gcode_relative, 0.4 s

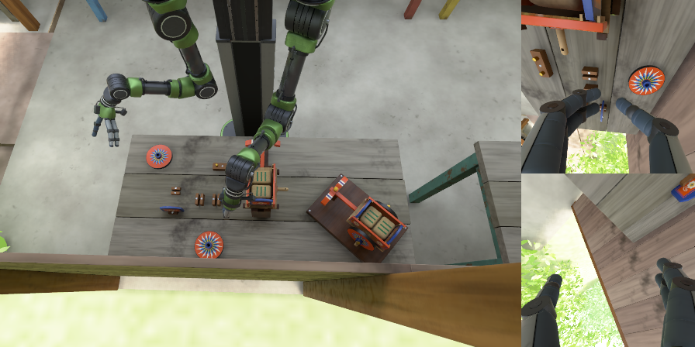R 333 -578 202, 78 -20 -59, 46 83 32, 126, tips 0 -75 146, 12 74 147, -12 74 147. L 601 -54 203, -3 -31 -95, 100 0 -4, 21, tips 0 20 145, 12 -18 147, -12 -18 147. Base. Camera 882 108 1302, -35 -3 -94, -3 100 -2

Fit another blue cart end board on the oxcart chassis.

T2 G91 G1 X-3.0 Y-85.1 Z-37.6 A-1.6 B-0.5 C0.5 S20.5
